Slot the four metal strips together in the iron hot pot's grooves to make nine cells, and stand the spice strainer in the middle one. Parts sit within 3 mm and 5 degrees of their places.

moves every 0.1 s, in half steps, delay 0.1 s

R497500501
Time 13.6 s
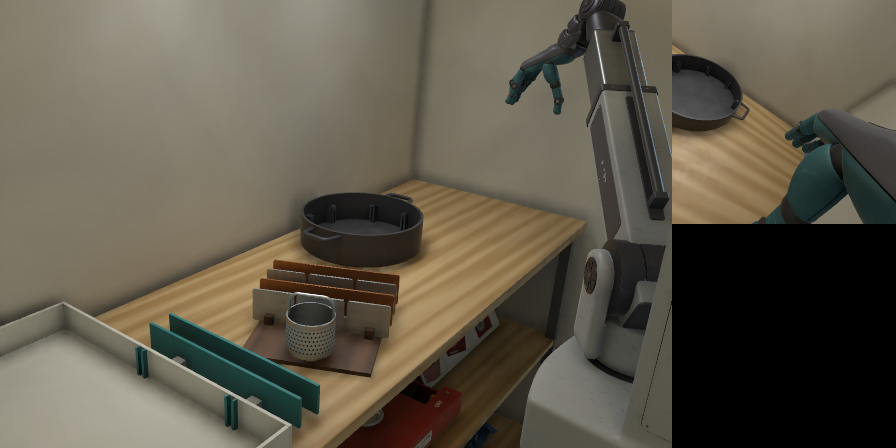C522 R611570616499600500429500570093t515490622i521603619m504605623r487605619l472601598e631534579

hold
Ri501500500r500493502l500498501
Ri502500500m501500500r500464501l501481507
Rm502500500r501442485l504457503
Rm502500500r503440464l509440482
Ri501500500r504463462l509453467
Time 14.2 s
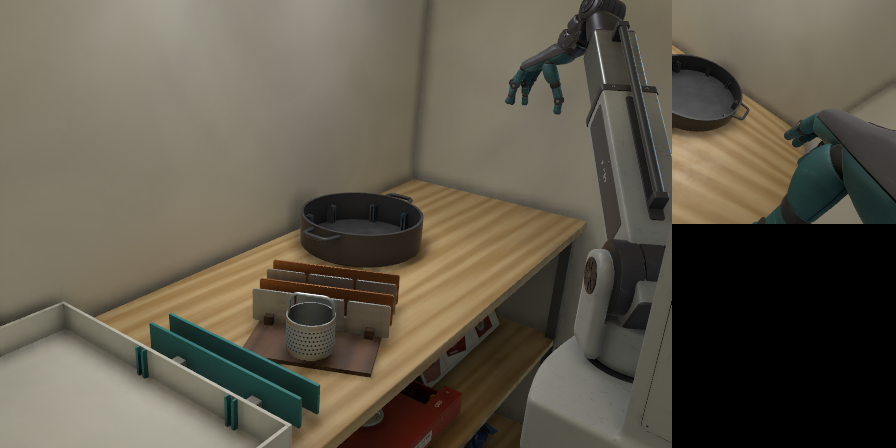C522 R611570616499600500429500570093t515490622i523603619m505605623r487569620l473580605e631534578

Rr503485473
Rl502495488
Rr500499495l501499498
Rl501499498 B495501500
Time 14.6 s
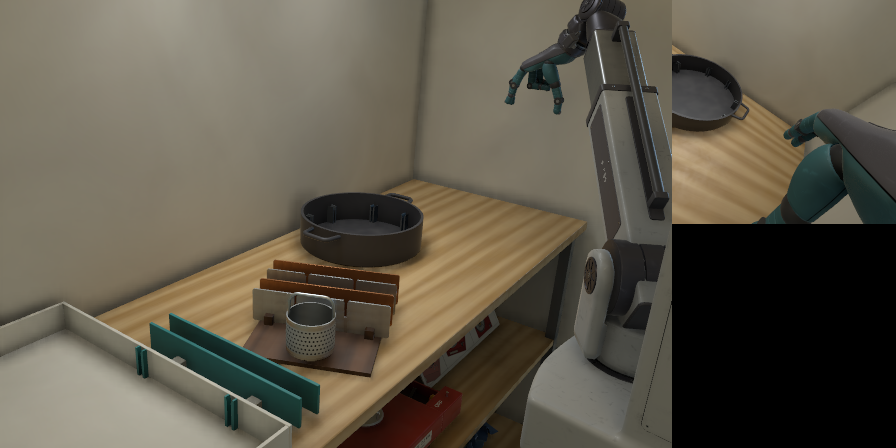C522 R611570616499600500429500570093t515490622i524603619m506605623r491532581l481534574e631534578

Rr500500498 B483503500
Rl501499498 B468506500
Rl501500498 B455508500
B448509500
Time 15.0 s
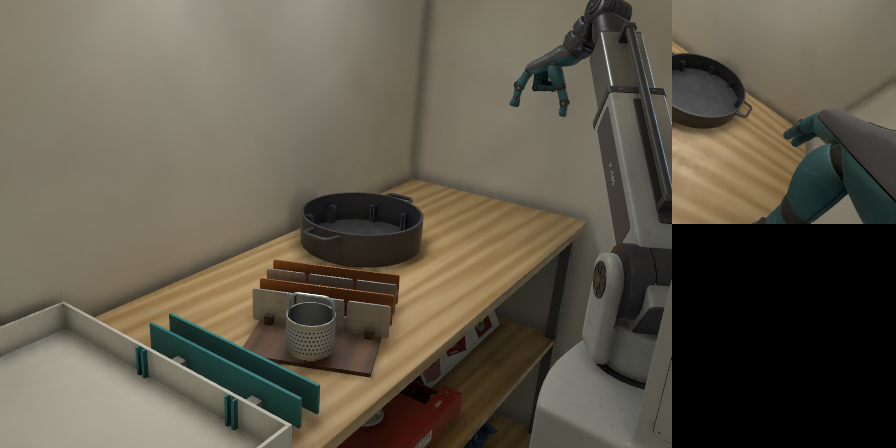C522 R615571611500600499429500570093t515490622i524603619m506605623r491532579l481532572e635534573

B448509499
R499500502 B455508499
B467506500
B483503500
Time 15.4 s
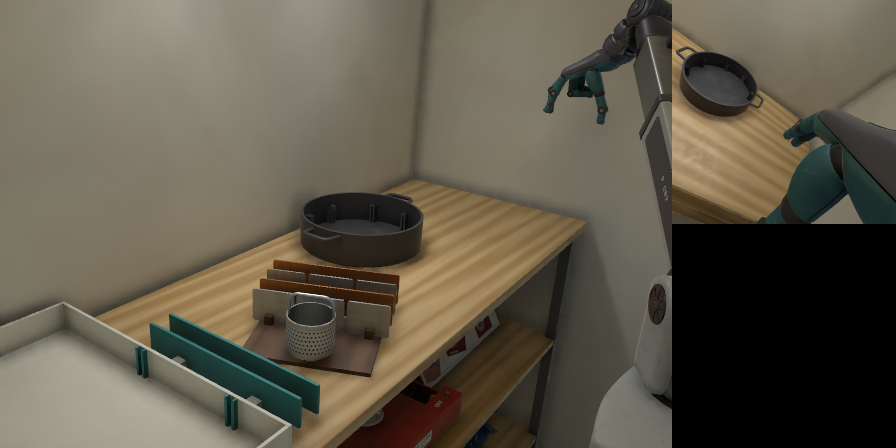C522 R628570593499600500429499571093t515490622i524603619m506605623r491532578l481532571e648534556

hold
hold
hold
hold
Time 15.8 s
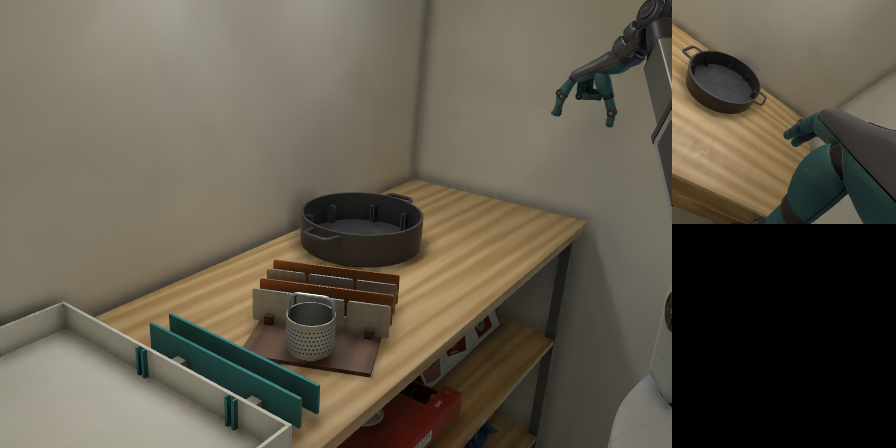C522 R630571591499600500429500571093t515490622i524603619m506605623r491532578l481532571e650534553

hold
hold
R481508492500504500500t500501500m500499500
R461514484500508500500t500505500i500496501m500496500
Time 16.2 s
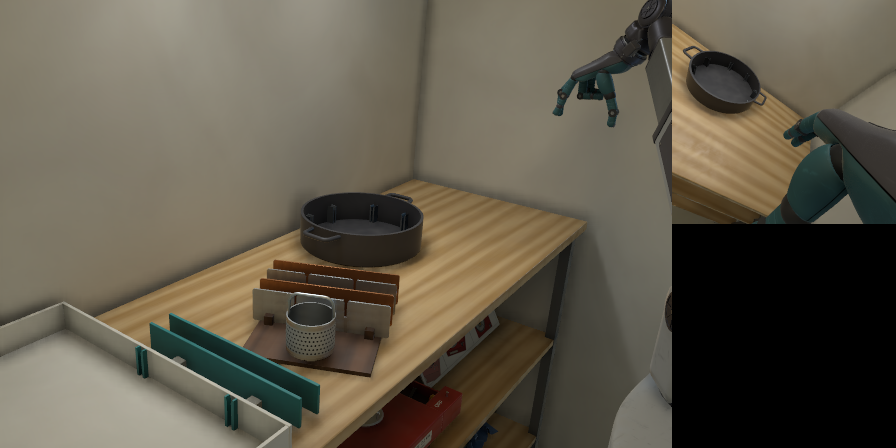C522 R630570590499600500429500571093t515490622i524603619m506605623r491532578l481532571e650534552

R436524471500514500500t500508500i500493502m500492500
R418532463500518500500t500510500i500491503m500490500
R406538455500520500500t500510500m500489500
R403538456500522500500t500511500i500493502m500489500
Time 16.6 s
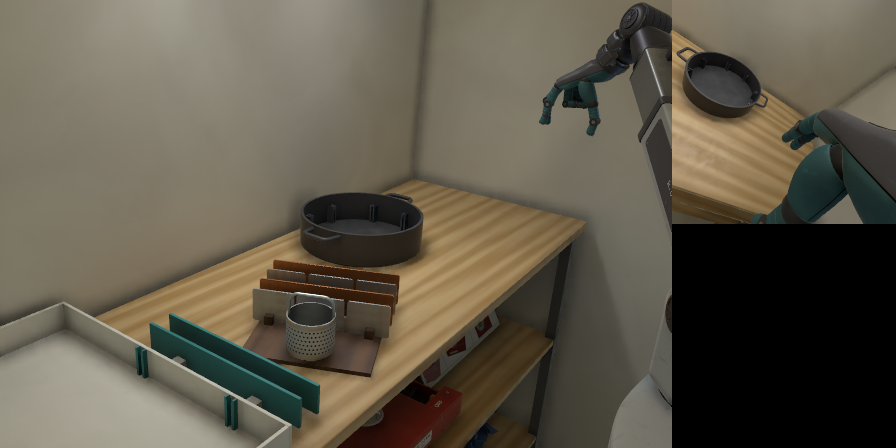C522 R621574586499600500435500576087t515496622i524598621m506599623r491532578l481532571e639539545

R403538456500522500500t500511500i500492501m500489500
R403538456500520500500t500509500i500490501m500489500
R403538456500520500500t500507500i500489500m500489500
R403538456500522500500t500505500i500489500m500489500
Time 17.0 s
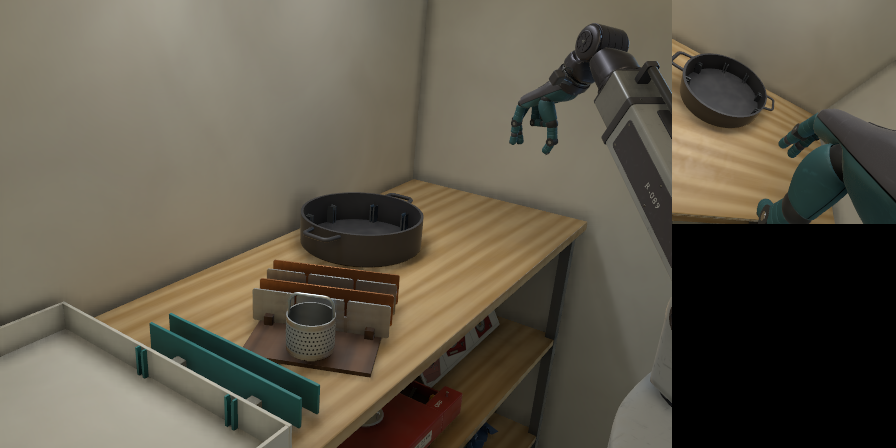C522 R598583575500600500449500586059t515511622i524586623m506583623r491532578l481532571e620546533

R403538456500522500500t500505500i500489500m500489500
R403538456499520502500t500506500i500490500m500489500
R403538456499520502500t500507500i500490500m500495500
R403538456500520500500t500507500i500494500m500495500
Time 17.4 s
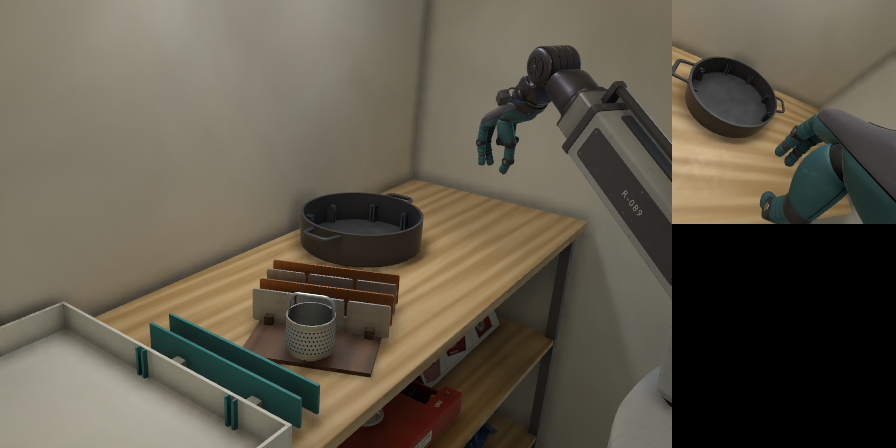C522 R578591565500600500463500593038t515518622i524572623m506569623r491532578l481532571e602554522

R404538454500522500500t500508500i500494500m500496500
R404538454499522502500t500509500i500495500
R403538456499520502500t500505500
R403538456500520500500t500505500
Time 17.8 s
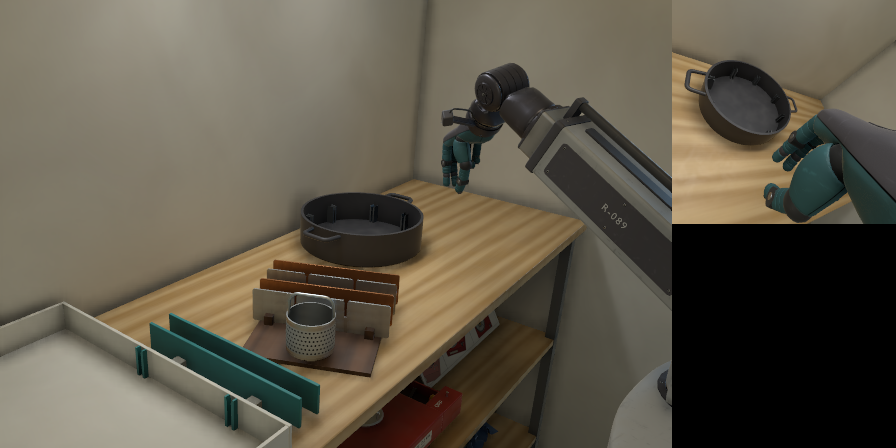C522 R561598557500600500476500597024t515526622i524565623m506564623r491532578l481532570e583560512

R405536457500522500500t500505498i499497499m500497499r500499499
R405538457499522502500t500503500i500501500m500499500
R403538456499520502500i500501500
R403538456499520502500
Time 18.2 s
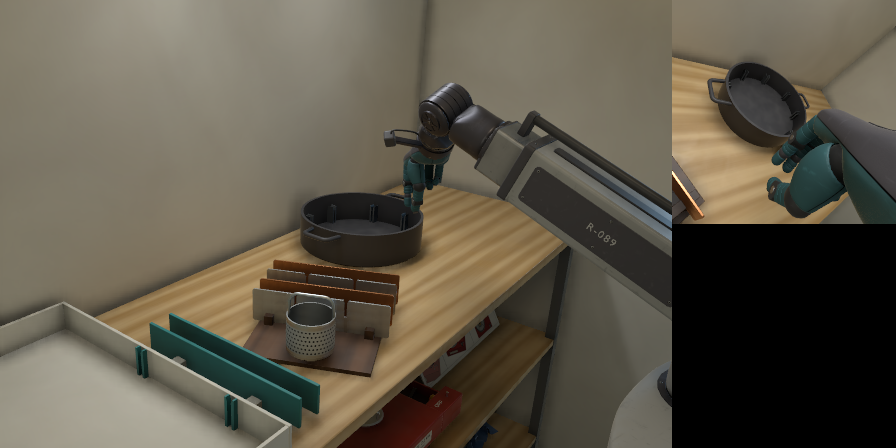C522 R538607546500600500494500600013t515533621i523561622m506562623r491531578l481532570e562566504

R403538456499520502500m500501500
R405538457498520499500
R409536459498520499500
R414532462499520502500
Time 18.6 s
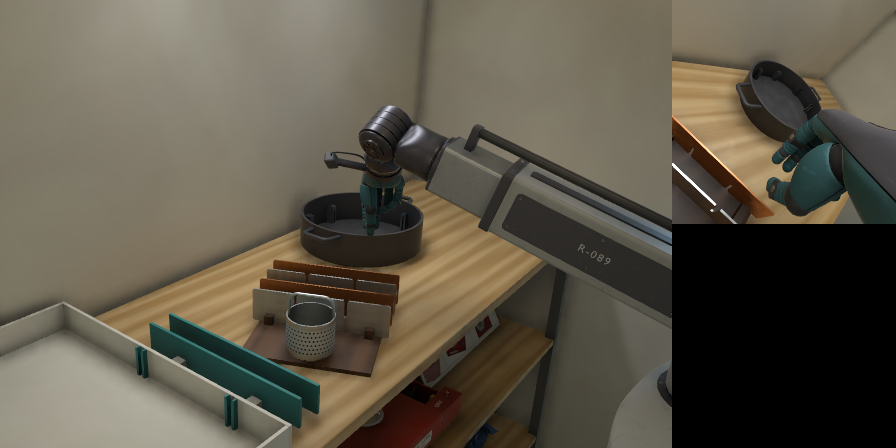C522 R521614537500600501507499600015t515533622i524562623m506562623r491531578l481532570e541572497

R434526470499514502500
R457518479499510502500
R480508492
R493502501
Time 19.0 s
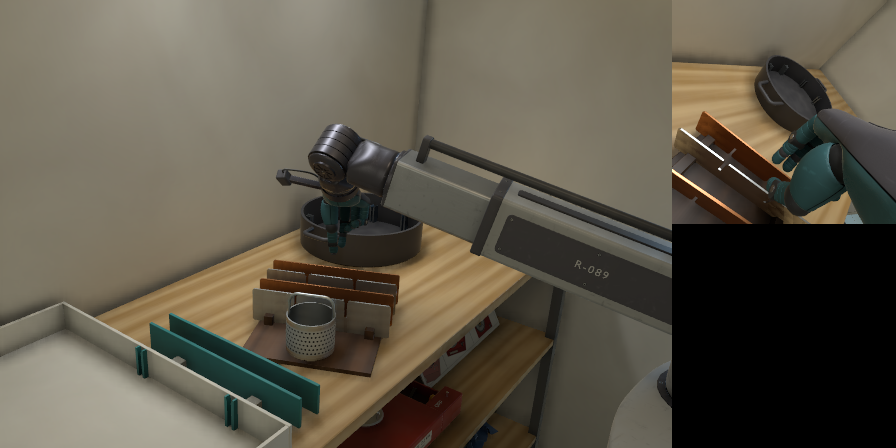C522 R504621529500600500520500598015t515533622i524562623m506563623r491531578l481532570e525576492

hold
R501500503
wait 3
R503498504
hold
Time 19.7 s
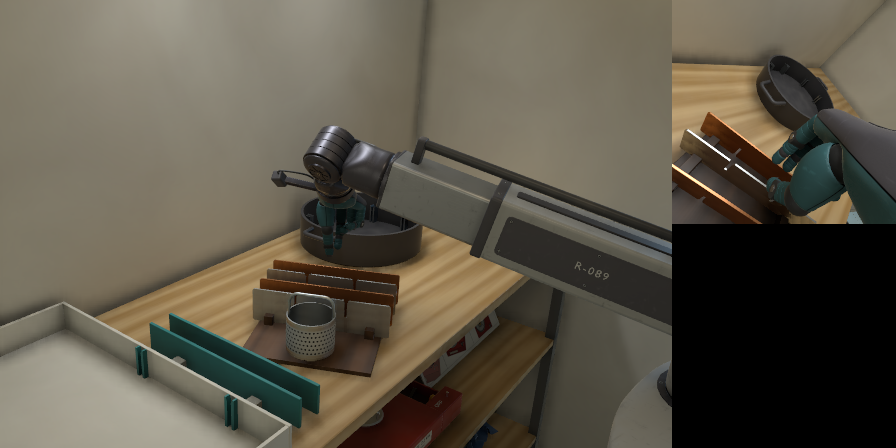C522 R503621529500600500521500598015t515533622i524562623m506563623r491531578l481532570e524576492

hold
hold
R500514504
R501530507
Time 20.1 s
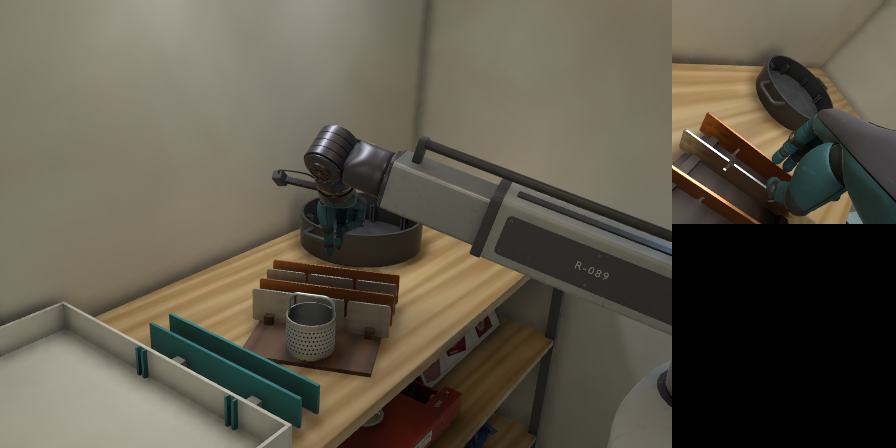C522 R503621529500600500521500598015t515533622i524562623m506563623r491531578l481532570e524576492

R502550510498502499500
R502564510
R501564507
R501556503t500503499m500498500
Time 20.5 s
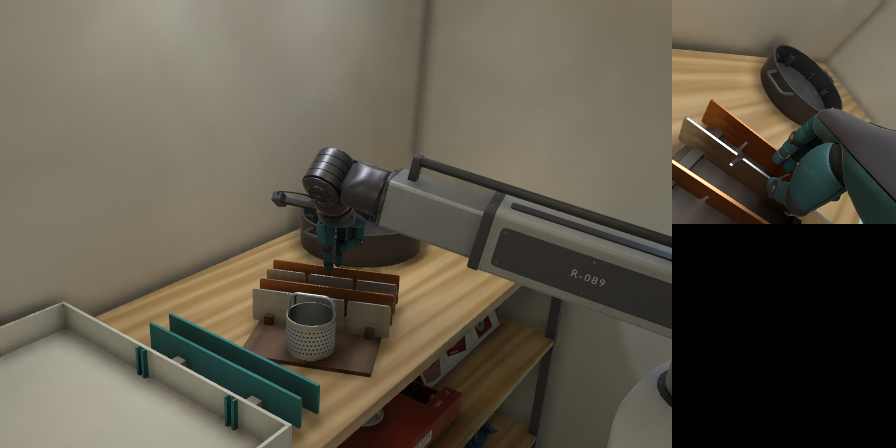C522 R503630530500600500522500598015t515533622i524562623m506563623r491531578l481532570e524584493

R501540503t500506500i500497500m500495500
R501526503
R501512503t500504500m500495500
Rt500505500i500497499m500495500
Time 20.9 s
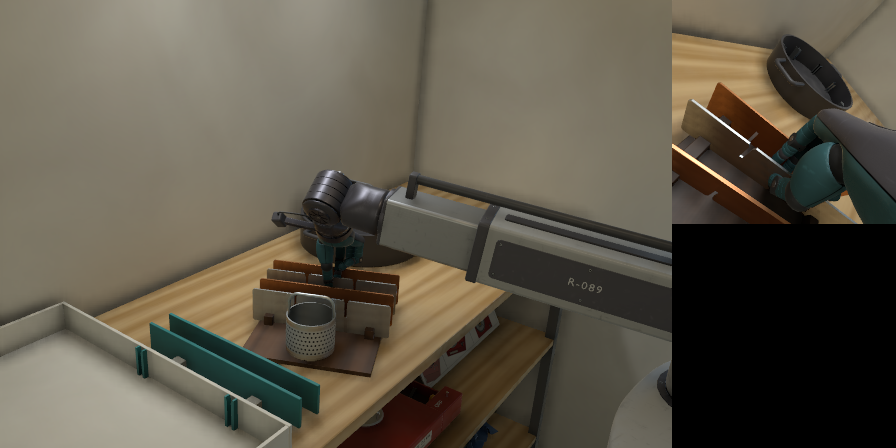C522 R503640530500600500522500598006t515538622i524560622m506558623r491531578l481532570e524591493

Rt499505500i500496499m500495500
Rt500503500i500498500m500495500
Rt500499499i500502500m500500499
Ri500501500
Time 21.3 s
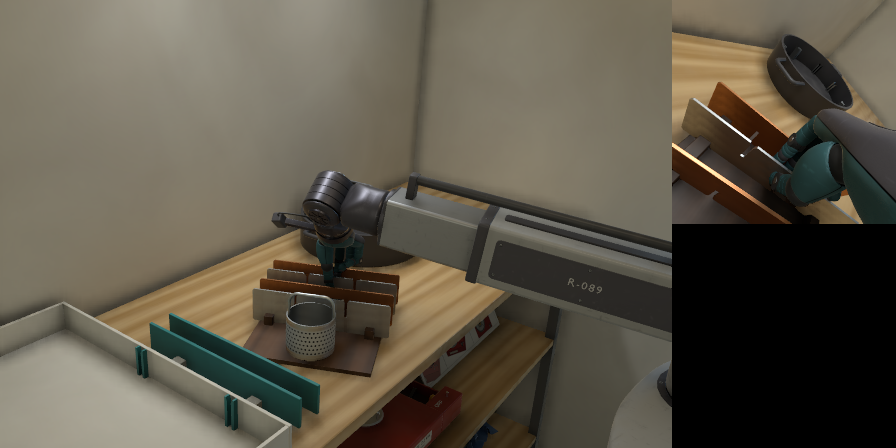C522 R503640530500600500521500598001t515540623i524557622m506555624r491531578l481532570e524592493

Ri500497499
hold
Ri500502501
hold
hold
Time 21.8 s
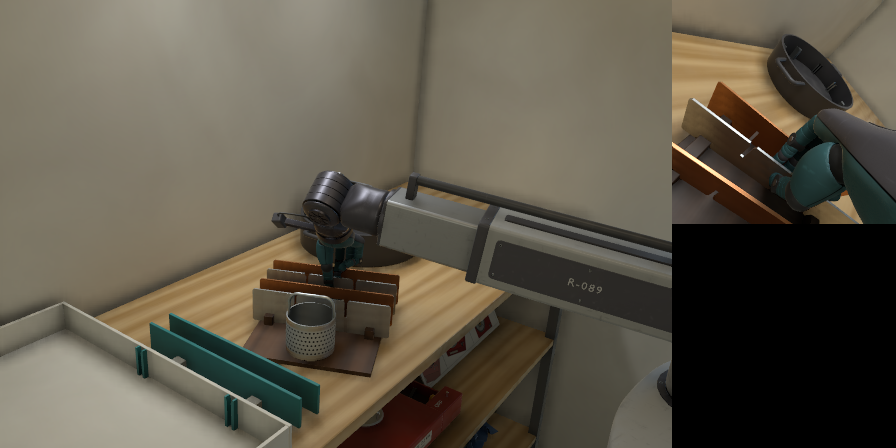C522 R503640530500600500521500598002t515538622i524555621m506556623r491531578l481532570e524592493

Ri500498499
Ri500496499
Ri500499500
Ri500503501
Ri500501500
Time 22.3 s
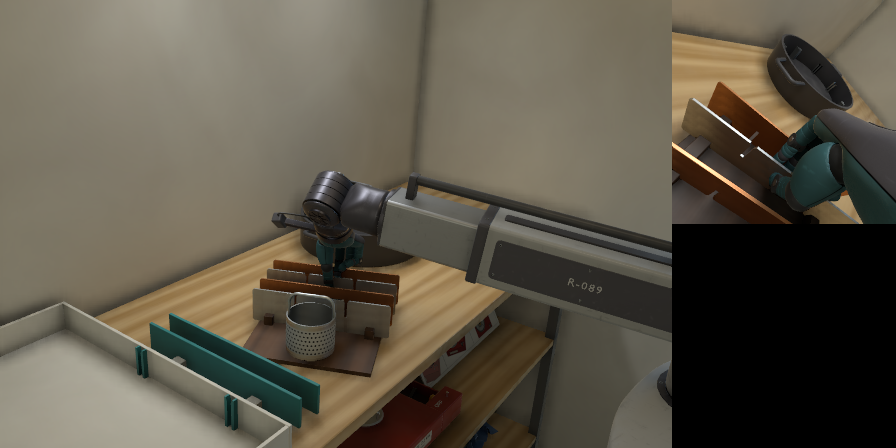C522 R503640530500600500521500598003t515538622i524557622m506556623r491531578l481532570e524592493

Ri500497499
Ri500497499
Ri500502501
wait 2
Ri500498499
Ri500496499
